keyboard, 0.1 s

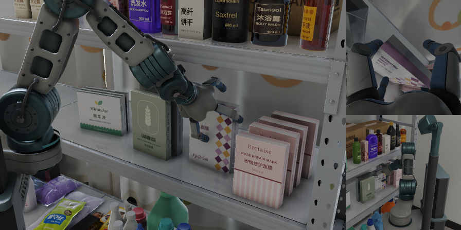R 115 400 993, 48 57 66, 81 0 -59, 136, tips 0 -77 157, 76 0 158, 0 78 157, -76 0 157. Camera 1319, 0 38 93, 100 0 0

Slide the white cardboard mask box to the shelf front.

> x15 thumb 0 3 0 index -4 0 1 middle 0 -4 1 ring 4 0 1
